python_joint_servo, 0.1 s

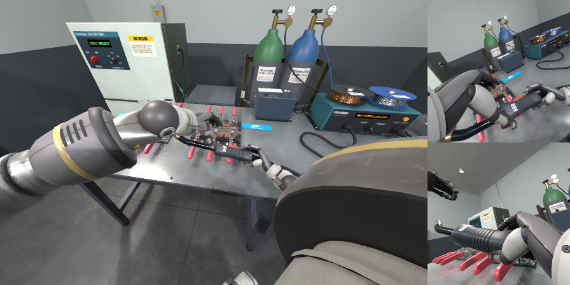R joints -23 30 23 109 -5 26 94, 459 -382 131, 79 58 -21, 57 -55 61, 34, tips 9 13 104, 17 61 105, 2 59 104, -9 56 102, -23 58 92. L joints 92 6 -81 101 -125 46 -124, 481 -265 272, -13 -46 -88, -61 74 -29, 76, tips 13 5 104, 18 -84 106, 3 -84 106, -10 -84 102, -23 -83 89. Torso joints 232. Head -36 40. Camera 193 -50 541, 62 -45 -64, -58 -81 0
right.servo_j([-0.399, 0.519, 0.408, 1.903, -0.083, 0.446, 1.642])
right.gripper.move(0.034)
right.move_thumb(0.009, 0.013, 0.104)
right.move_index(0.017, 0.061, 0.105)
right.move_middle(0.002, 0.059, 0.104)
right.move_ring(-0.009, 0.056, 0.102)
right.move_little(-0.023, 0.058, 0.092)
left.servo_j([1.608, 0.100, -1.422, 1.765, -2.180, 0.803, -2.156])
left.gripper.move(0.076)
left.move_thumb(0.013, 0.005, 0.104)
left.move_index(0.018, -0.084, 0.106)
left.move_middle(0.003, -0.084, 0.106)
left.move_ring(-0.010, -0.084, 0.102)
left.move_little(-0.023, -0.083, 0.089)
torso.move(0.232)
head.move(-0.621, 0.699)

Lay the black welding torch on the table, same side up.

right.servo_j([-0.394, 0.525, 0.404, 1.890, -0.078, 0.476, 1.650])
right.gripper.move(0.019)
right.move_thumb(0.018, 0.059, 0.083)
right.move_index(0.017, 0.041, 0.099)
right.move_middle(0.004, 0.048, 0.101)
right.move_ring(-0.009, 0.053, 0.101)
right.move_little(-0.024, 0.058, 0.092)
left.servo_j([1.612, 0.183, -1.357, 1.785, -2.023, 0.815, -2.148])
left.move_thumb(0.012, 0.005, 0.104)
left.move_index(0.018, -0.084, 0.105)
left.move_little(-0.024, -0.084, 0.088)
